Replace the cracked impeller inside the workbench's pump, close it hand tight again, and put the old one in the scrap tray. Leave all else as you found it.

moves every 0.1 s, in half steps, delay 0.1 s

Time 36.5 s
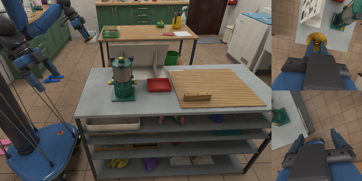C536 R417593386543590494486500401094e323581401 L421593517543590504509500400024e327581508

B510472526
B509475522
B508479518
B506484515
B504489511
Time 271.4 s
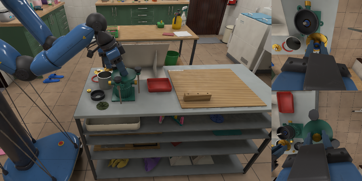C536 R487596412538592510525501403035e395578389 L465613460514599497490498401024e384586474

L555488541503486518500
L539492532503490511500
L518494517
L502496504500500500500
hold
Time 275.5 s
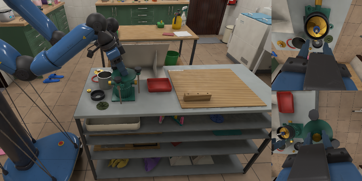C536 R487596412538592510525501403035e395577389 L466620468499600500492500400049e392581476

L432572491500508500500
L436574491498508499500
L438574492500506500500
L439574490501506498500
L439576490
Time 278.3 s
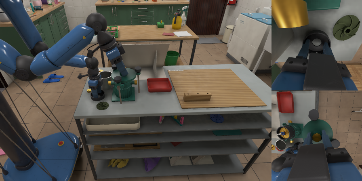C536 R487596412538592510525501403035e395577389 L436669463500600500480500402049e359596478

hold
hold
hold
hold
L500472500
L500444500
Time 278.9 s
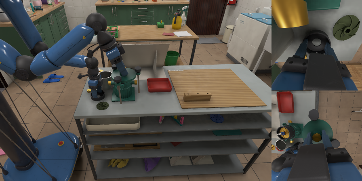C536 R487596412538592510525501403035e395577389 L436668463500600500480500402061e359596478

L503430499498500499500
L508426498499500497500
L519418495500498493500
L530408492497498489500
L537402491496500486500
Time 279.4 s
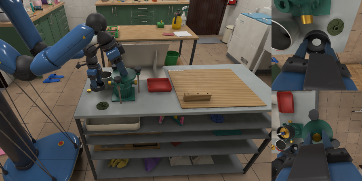C536 R487596412538592510525501403035e395577389 L440647463504600499481500402061e359596478

L539402492498500487500
L539402492498498487500
L542404492496498486500
L549408496497498485500
L557414501497498485500
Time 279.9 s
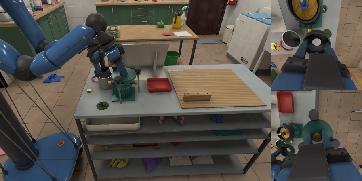C536 R487596412538592510525501403035e395577389 L452620460518598497482500402061e367594477

L566432510499496495500
L571454520499494509500
L574480528503494523500
L572502532505492528500
L559514529505492524500
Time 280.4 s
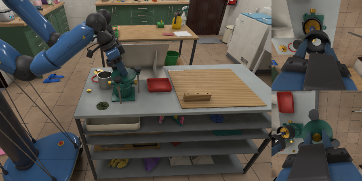C536 R487596412538592510525500403035e395577389 L471608465511599498487499401061e388583476

L542516524503494515500
L518510513502498508500
hold
hold
L498498499
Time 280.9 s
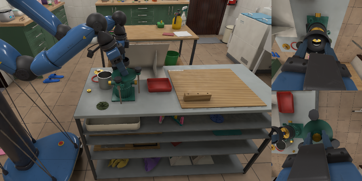C536 R487596412538592510525501403035e395577389 L479611469499600500490500400061e402572476

hold
hold
hold
hold
hold
hold
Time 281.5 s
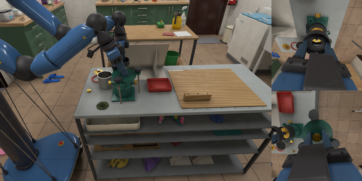C536 R487596412538592510525501403035e395577389 L479611469500600500490500400061e401573476

L496496500
hold
hold
hold
L497518501
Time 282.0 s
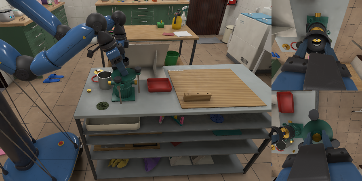C536 R487596412538592510525501403035e395577389 L478611469500600500490500400061e401573476

L497538501
L496546500
L498542499
L498534499
L498526499
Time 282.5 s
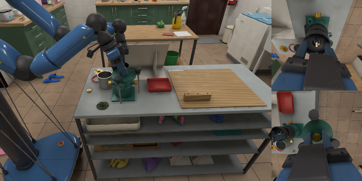C536 R487596412538592510525501403035e395577389 L478621469500600500490500400061e400574476

L497514501
hold
hold
L497498501498500499490
L498498499498500499490
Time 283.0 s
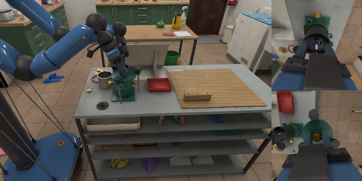C536 R487596412538592510525501403035e395577389 L478624469500600500490500400061e399575477

L498500499500500500490
hold
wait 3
L499498502
L499498502500500500497
L497498501500500500497
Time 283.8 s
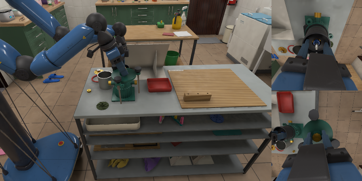C536 R487596412538592510525501403035e395577389 L478624469500600500490500400051e399575477

hold
L498488499
L500462500
L500444500
L497450501
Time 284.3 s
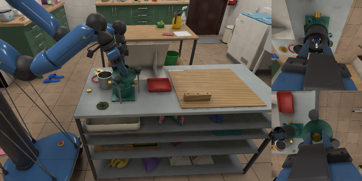C536 R487596412538592510525501403035e395577389 L478621469500600500490500400048e399574477

L495464501500500500488
L493476505
L490486510501498498500
L484494516499496497500
L474502525500494496500
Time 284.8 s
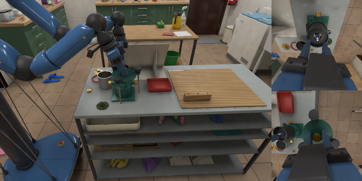C536 R487596412538592510525501403035e395577389 L477612470501600500491500400036e400574477

L457510542501490494500
L442516557500486493500
L433518565499484490500
L431520569500484488500
L430524566501484491500
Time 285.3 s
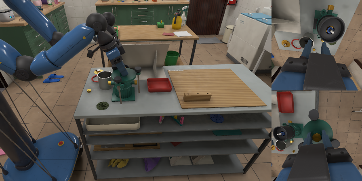C536 R487596412538592510525501403035e395577389 L465615483507600500502500400036e386585482

L429530563500482496500
L426536561500478504500
L425540558498478511500
L429546556497478512500
L436550560497478512500
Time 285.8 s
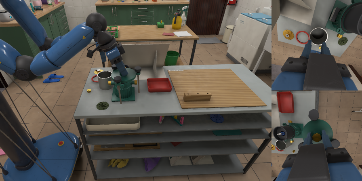C536 R487596412538592510525501403035e395577389 L445624500508600501520499402036e366594487

L446554566498480511500
L455554571499480509500
L462556575500478504500
L467556578500478500500
L470554577501478498500
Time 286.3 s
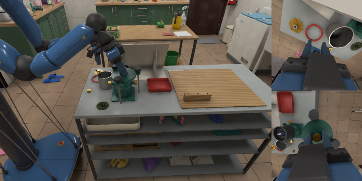C536 R487596412538592510525501403035e395577389 L431639519500600499540500408036e358596490

L473554579503480499500
L476554578502482501500
L478546570502484501500
L484536556501486498500
L491524536501490498500
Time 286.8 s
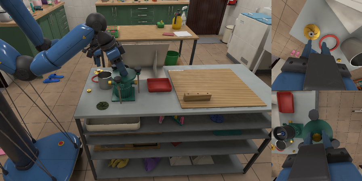C536 R487596412538592510525501403035e395577389 L424654540499600499556500417036e358596496

L495508518
hold
hold
hold
hold
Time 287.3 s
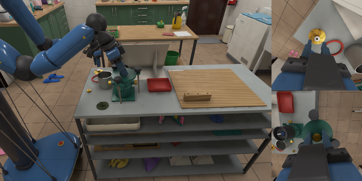C536 R487596412538592510525501403035e395577389 L422657545500600500560500420036e358595497

hold
hold
L500500500
L501500498
hold
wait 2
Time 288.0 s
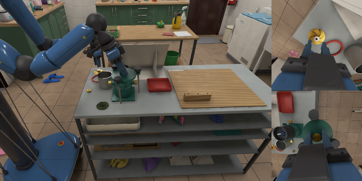C536 R487596412538592510525501403035e395577389 L423658545500600500560500420036e358595497

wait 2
L499518502
L501538503
L499544502
L497542501
L498534499
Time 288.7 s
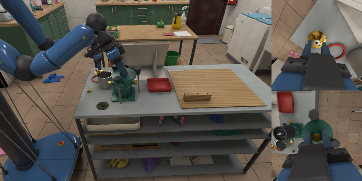C536 R487596412538592510525501403035e395577389 L423666545500600500560500420036e359595498

L498522499
L500510500
hold
hold
hold
L498500499500500500464
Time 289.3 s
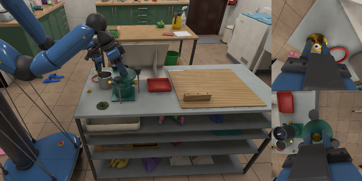C536 R487596412538592510525501403035e395577389 L423670545500600500560500420036e360594499

hold
hold
hold
hold
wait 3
L499472502
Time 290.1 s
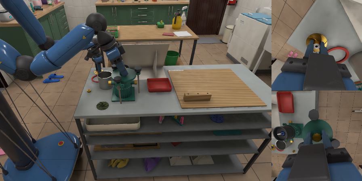C536 R487596412538592510525501403035e395577389 L423670545500600500560500420024e360594499

L500446500
L500440493
L503444483501502498500
L508452470502502497500
L515458453501504494500
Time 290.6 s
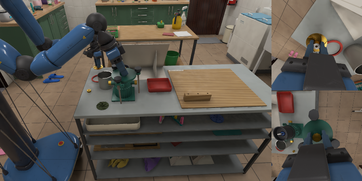C536 R487596412538592510525500403035e395577389 L424657543501600501559500419024e358595497

L522458434501506491500
L526452423502506489500
L527450416502506489500
L528448415501506487500
L529448417501508487500
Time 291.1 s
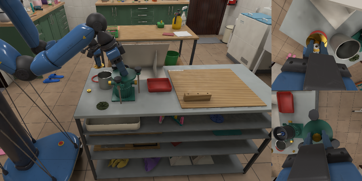C536 R487596412538592510525500403035e395577389 L431645523510599502555496416024e353597490

L534446420501508487500
L543444425502508485500
L551440435503510488500
L562438452503516495500
L570438471503520502500
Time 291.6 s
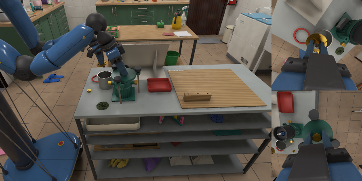C536 R487596412538592510525500403035e395577389 L443629503522597503546493412024e353597486

L578442489503522506500
L581448496505524507500
L577456478504524509500
L569464452501524510500
L557472429500524512500
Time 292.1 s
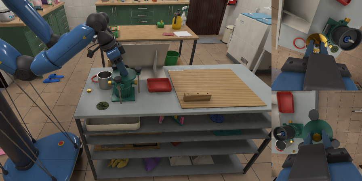C536 R487596412538592510525500403035e395577389 L464616497515599503526498403024e379589487

L548478417499524513500
L540482410498522515500
L535486414499520513500
L526488430499516509500
L517492450499510506500
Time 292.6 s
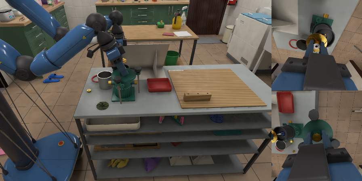C536 R487596412538592510525501403035e395577389 L477612474502600501505500400024e398576480

L508494474
L500496493500502500500
hold
L497496501
hold
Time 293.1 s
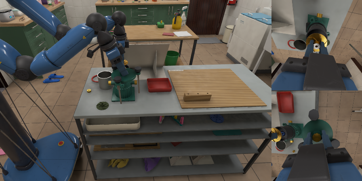C536 R487596412538592510525501403035e395577389 L479611469500600500502500400024e401573476

hold
L497516501
L497536501
L497544501
L497540501
L497532501
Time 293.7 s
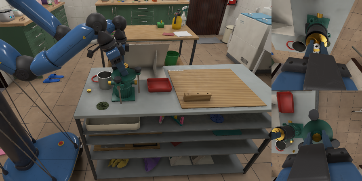C536 R487596412538592510525501403035e395577389 L479618469500600500502500400024e400574476

L498524499
hold
L498500499
L497498501
hold
hold
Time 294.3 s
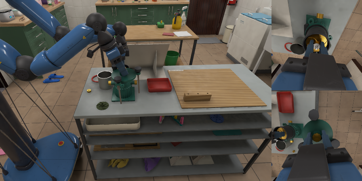C536 R487596412538592510525501403035e395577389 L479624469500600500502500400024e399574477

hold
L498498499500500500515
L498498499498500499512
hold
hold
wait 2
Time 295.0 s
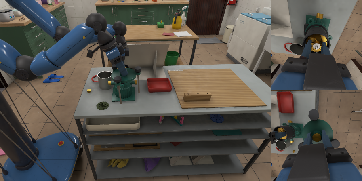C536 R487596412538592510525501403035e395577389 L479624469500600499502499400036e399575477

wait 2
L497470501
L497444501
L499448502
L497464501502500501503
L493476500
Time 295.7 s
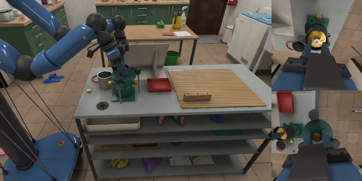C536 R487596412538592510525501403035e395577389 L479615469501600499502499400036e400574477

L487486499500500500500
L479498500
L469508501499500497500
L448520502500500496500
L425534503499500495500
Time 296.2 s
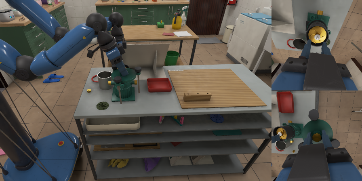C536 R487596412538592510525501403035e395577389 L475613469501600500502500400039e397577477

L415544504499500495500
L411550507500502496500
L413556508499502497500
L418564511499502497500
L420568514502504501500
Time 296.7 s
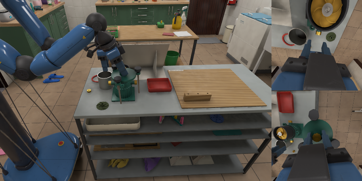C536 R487596412538592510525501403035e395577389 L452626471506600499501499400039e373592479

L422570515501504505500
L426572517500504504500
L426574517500504504500
L427574518501504505500
L433570517500504504500
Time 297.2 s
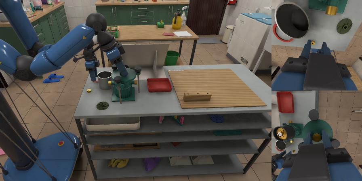C536 R487596412538592510525501403035e395577389 L431646475503600499497499400039e350598481

L444556514501504503500
L460540509501502503500
L479520504
hold
hold
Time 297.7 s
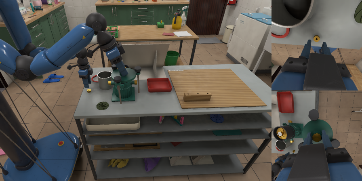C536 R487596412538592510525501403035e395577389 L418659478500600500495500400039e338599482

L500500500
hold
hold
hold
L499520502
L499542502
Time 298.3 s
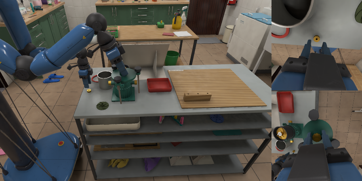C536 R487596412538592510525501403035e395577389 L419660478500600500495500400039e338599482

L498546499
L498538499
L500528500
L500520500
L497510501
